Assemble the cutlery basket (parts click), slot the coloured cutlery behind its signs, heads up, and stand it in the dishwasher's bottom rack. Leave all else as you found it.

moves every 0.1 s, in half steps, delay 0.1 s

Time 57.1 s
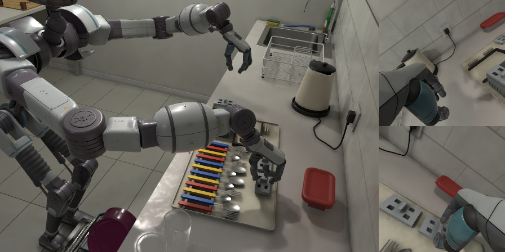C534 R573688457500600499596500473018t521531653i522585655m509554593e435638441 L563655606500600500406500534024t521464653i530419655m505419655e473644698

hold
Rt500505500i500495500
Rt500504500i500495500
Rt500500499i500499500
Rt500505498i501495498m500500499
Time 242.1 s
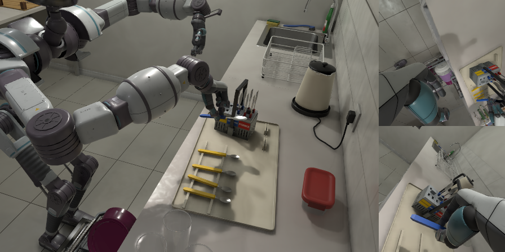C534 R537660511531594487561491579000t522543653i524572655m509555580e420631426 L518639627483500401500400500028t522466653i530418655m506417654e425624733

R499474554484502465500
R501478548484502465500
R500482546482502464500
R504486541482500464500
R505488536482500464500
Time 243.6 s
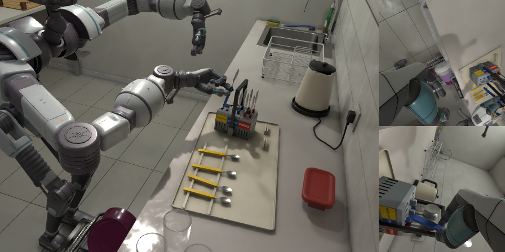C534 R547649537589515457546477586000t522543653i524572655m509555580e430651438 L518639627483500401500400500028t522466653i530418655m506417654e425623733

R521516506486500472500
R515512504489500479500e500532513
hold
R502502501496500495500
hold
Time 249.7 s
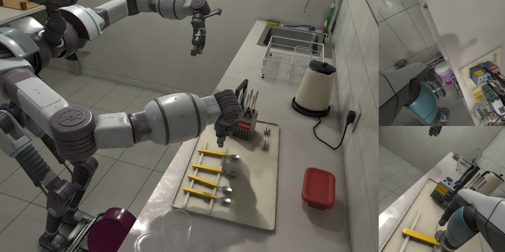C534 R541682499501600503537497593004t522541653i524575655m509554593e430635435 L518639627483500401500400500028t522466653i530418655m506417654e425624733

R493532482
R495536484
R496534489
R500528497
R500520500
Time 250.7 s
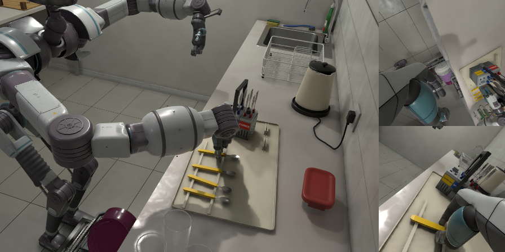C534 R540693496501600503537497593004t522541653i524575655m509554593e428640434 L518639627483500401500400500028t522466653i530418655m506417654e425624733

Rt499504500i500496500
Ri500496500
Rt500499500i500499500
Rt501503499i501496499m500500499
Rt501506498i501493497m500499496
Rt501509497i501491497
Rm500500496
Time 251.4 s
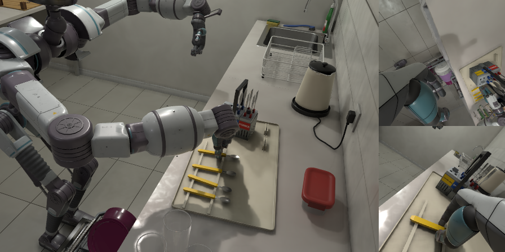C534 R540693496501600503537497593000t522542653i524572655m509554592e428640434 L518639627483500401500400500028t522466653i530418655m506417654e425624733

Rt501509498i501492498m500500496
Rm500500496
Rm500500496
hold
Rm500500496
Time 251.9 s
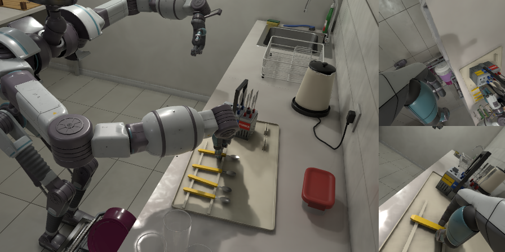C534 R540693496501600503537497593000t522543653i524572655m509554585e428640434 L518639627483500401500400500028t522466653i530418655m506417654e425624733

R500492500t500507498i501493498m500500496
R500476500t500506498e503482500
R496458515500500497500i501494498m500501497e496474495
R487446540496504492500t501505498e493468490
R476442567494506485500m500501499e483466482
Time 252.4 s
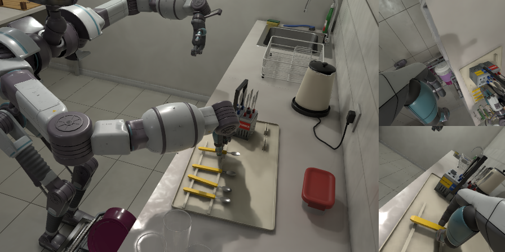C534 R540689496502600503537497593000t521543653i524572655m509554580e428637433 L518639627483500401500400500028t522466653i530418655m506417654e425624733

R469438587494508478500t501505499i501495499e482460481
R462444595492508474500e479456481
R460448595490508470500m500500501e483450487
R462450592488508466500 Le503504500
R469454587487506465500
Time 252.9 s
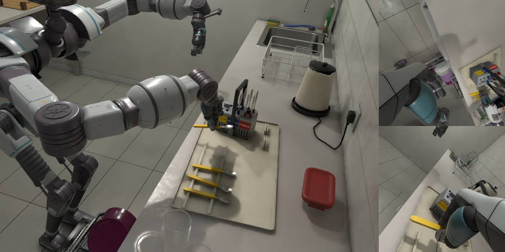C534 R533674518522597494543496590000t522543653i524572655m509555579e423626429 L518639627483500401500400500028t522466653i530418655m506417654e425623733

R479458583487504465500
R496452578487504465500
R507458573487504465500e530470530
R515458569485504463500
R522460563484504462500
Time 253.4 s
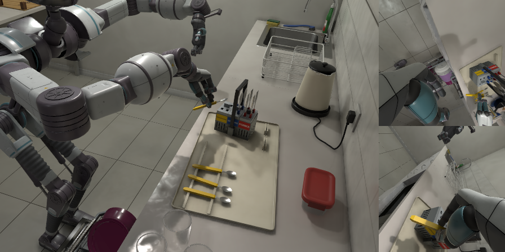C534 R531661538550584480546493589000t522543653i524572655m509555580e427616433 L518639627483500401500400500028t522466653i530418655m506417654e425624733

R527466556482502464500
R529470550482502464500
R530476543484502462500
R529482535484502462500e532520534
R529488525482502464500e528524532
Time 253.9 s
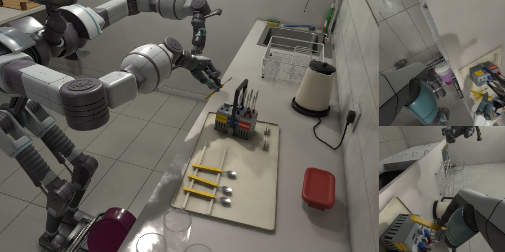C534 R539651552574560468546491589000t522543653i524572655m509555580e437616444 L518639627483500401500400500028t522466653i530418655m506417654e425624733

R527494518481502463500e523528525
R526502512481502463500e518534519
R525506504484502462500e513542515
R521510499484502462500
R519518495481502463500
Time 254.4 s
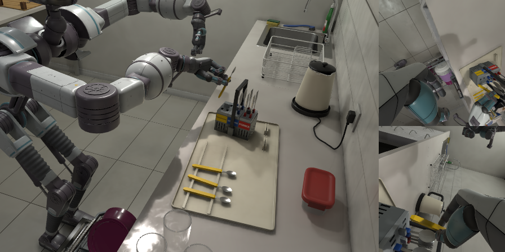C534 R547648557587527460544490589000t522543653i524572655m509555580e443624450 L518639627483500401500400500028t522466653i530418655m506417654e425623733

R519520492480502464500
R516520489483500467500e500544503
R512516491487500475500
R508510493492500484500
hold
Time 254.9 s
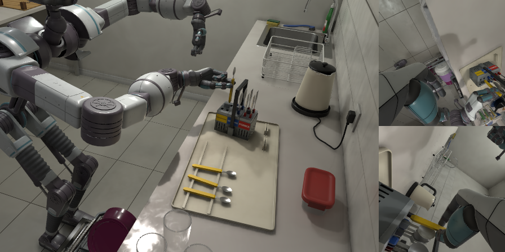C534 R551651555590495457542491590000t522543653i524572655m509555580e444635452 L518639627483500401500400500028t522466653i530418655m506417654e425624733

hold
hold
R501506498498500499500
R502514497
R502526497501498498500
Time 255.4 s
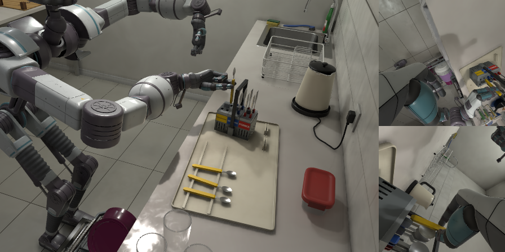C534 R551651555590491457542491590000t522543653i524572655m509555580e444637452 L518639627483500401500400500028t522466653i530418655m506417654e425624733

R502534497
R504544495502500501500e497526500
R505550494503500502500e497526500
R504546495504500501500e496528499
R501536496503500502500
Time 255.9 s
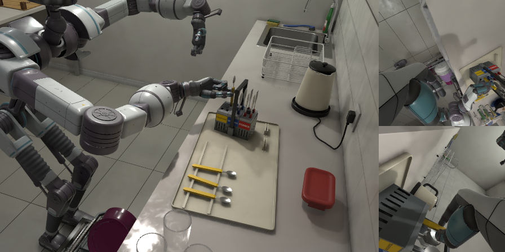C534 R552661554590492458541490590000t522543653i524572655m509555580e443644452 L518639627483500401500400500028t522466653i530418655m506417654e425624733

R501518498502500501500
hold
R500500500t502505499m500500501
hold
Rt502503499i500497499
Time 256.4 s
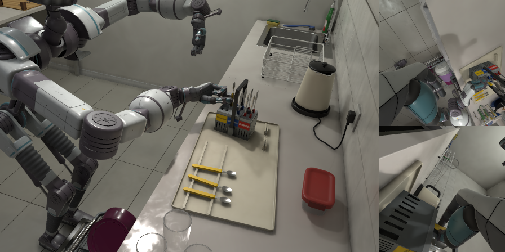C534 R552666553590493458541489590000t521543653i524572655m509555580e443647452 L518639627483500401500400500028t522466653i530418655m506417654e425624733

Rt500501500i500499500
Rt499500500i500501500m500500499
Rt499499500
Rt500499500i500501500
Rt500498500
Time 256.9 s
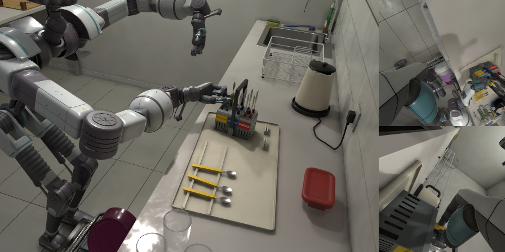C534 R552666553590493458541489590002t521542653i524574655m509555580e443647452 L518639627483500401500400500028t522466653i530418655m506417654e425624733

Rt501496500i500503500
hold
Rt501497500
hold
Rt500499500
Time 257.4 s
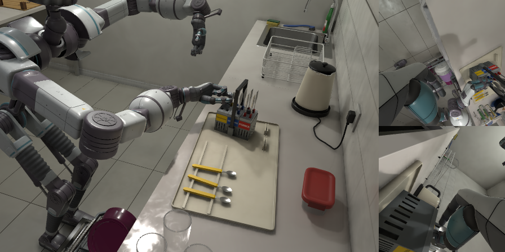C534 R552666553590493458541489590007t521539653i524577655m509555580e443647452 L518639627483500401500400500028t522466653i530418655m506417654e425624733

R490498503504500505500
R480494507506498512500
R471488505509498522500m500500501
R467484497514498528500t500501500i499499499m500499513e490456477
R469482484517498533500i500497499
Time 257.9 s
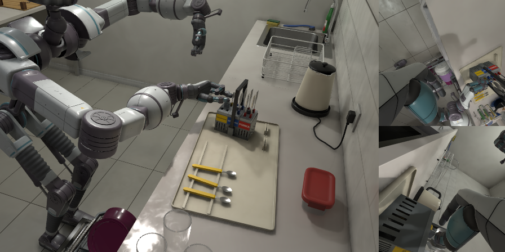C534 R549665554591502458542489590008t521538653i524577655m509555580e442644450 L518639627483500401500400500028t522466653i530418655m506417654e425624733

R478482470518498536500t500505499i500493498m500500508
R482484461516498538500t500502500i500499500m499501503
R485486458518500536500t500502500i500499500
R487490457518500536500t500504499i500498499m500500498e470438467
R490494454516498538500t500499500i500502500m500500501
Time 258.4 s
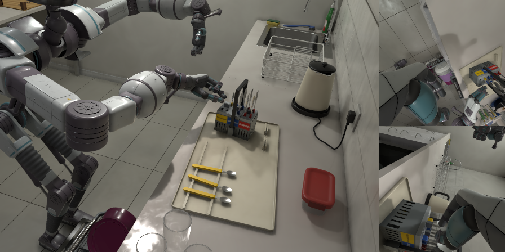C534 R543663546585536462544489589003t521541653i524573654m508555592e436631441 L518639627483500401500400500028t522466653i530418655m506417654e425624733

R492496451516498538500t500499501i500503501
R495502448518498536500t500498501
R497506445518500536500
R498510440516500538500
R500514437516498538500e469444481 Le498500499
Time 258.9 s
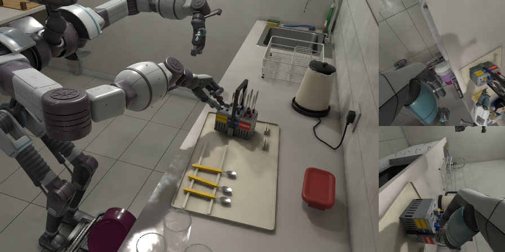C534 R540664534569566471546490588004t521541653i524576655m508554593e426617433 L518639627483500401500400500028t522466653i530418655m506417654e425624733

R502516431516498538500
R503518427516498538500
R503522421516498538500
R502526416516498538500
R500526412516496538500
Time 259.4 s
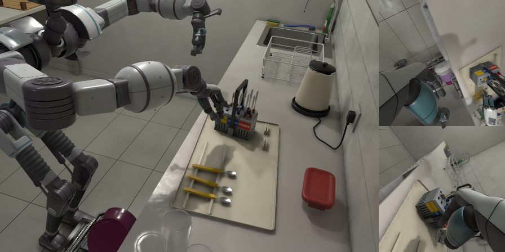C534 R539669516544588483548493588004t521541653i524576655m508554593e419608428 L518639627483500401500400500028t522466653i530418655m506417654e425624733

R498526405515494537500e489550484
R495528398514494534500e491542488
R495530392513494533500e499542494
R495532392510494530500e507538500
R496534406508494526500e511530506
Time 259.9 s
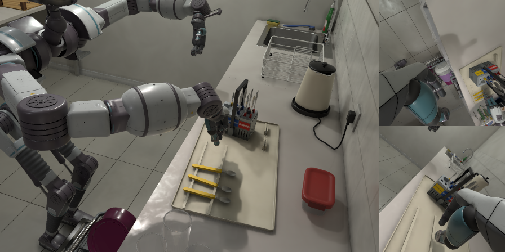C534 R536677491515599498545495589004t521541653i524576655m508554593e416620424 L518639627483500401500400500028t522466653i530418655m506417654e425623733

R500526424505496519500e514522508
R500516457e511512506
R498510486499498504500e505502504
Re503494502
hold
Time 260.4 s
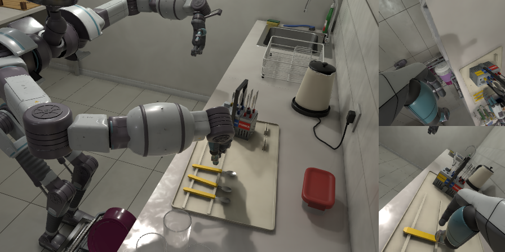C534 R535683475501600504542496591004t521541653i524576655m508554593e418625425 L518639627483500401500400500028t522466653i530418655m506417654e425624733

R498506499
R497518490500496500500
R494536485500492500500
R496542489
R498538496500496500500
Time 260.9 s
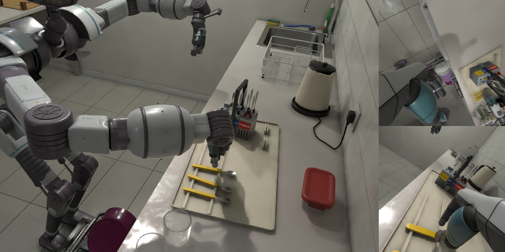C534 R534686473501600503539497592004t521541653i524576655m508554593e418627425 L518639627483500401500400500028t522466653i530418655m506417654e425624733

R498530499
R500524500
hold
R500504500
hold
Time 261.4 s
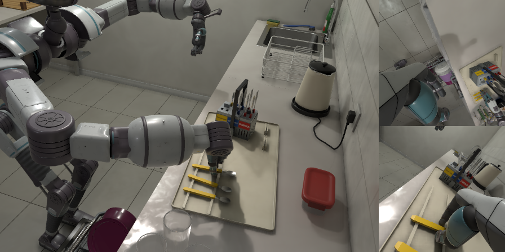C534 R534693473501600503538497593004t521541653i524576655m508554593e418632425 L518639627483500401500400500028t522466653i530418655m506417654e425624733

R500500500t500504500i500496500
Rt500506500i500495500
Ri500494500
Rt500502499i500497499
Rt500505498i501494498m500500498
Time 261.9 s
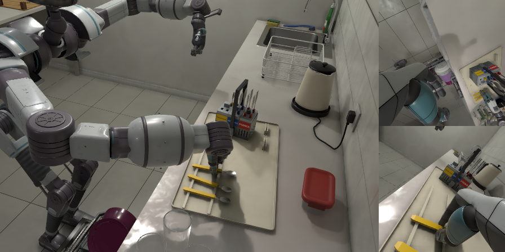C534 R534693473501600503538497593000t521543654i524573656m508554593e418631425 L518639627483500401500400500028t522466653i530418655m506417654e425624733

Rt501509497i502491497m500499496
Rt501510497i502491497
Rt501510497i501490497m500500496
Ri501490497m500500496
Rm500500496
Rm500500496
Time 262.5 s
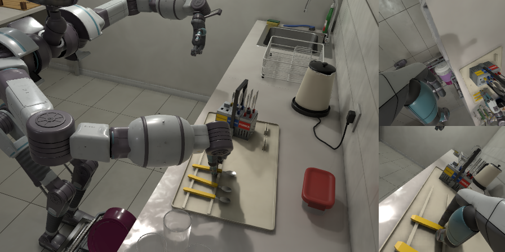C534 R534693473501600503538497593000t521544653i524572655m508554588e418632425 L518639627483500401500400500028t522466653i530418655m506417654e425624733

R500490500t501508498i501491497m500500496
R500474500i501492497m500500496e500480500
R502454514499504502500t501507498m500500496
R505438539499510502500i501493498
R507432566499516502500m500501498
